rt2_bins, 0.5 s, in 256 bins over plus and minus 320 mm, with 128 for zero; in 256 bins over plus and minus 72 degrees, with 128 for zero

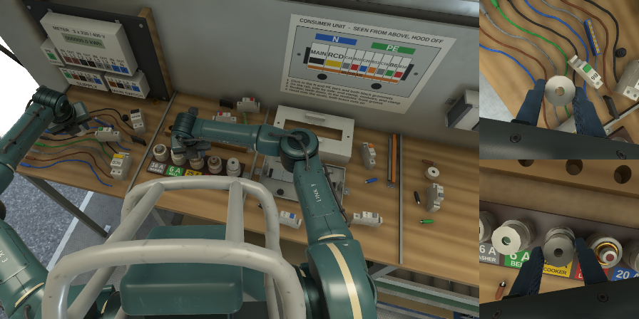R 548 29 77, 21 0 -98, 0 -100 0, 40. L 642 371 155, 32 13 -94, 38 -92 0, 35. Base. Camera -1 -48 943, 50 -6 -86, -14 -99 -1

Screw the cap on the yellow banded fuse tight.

0 128 128 128 128 135 145 153 128 128 128 128 128 128 255 128 128 128
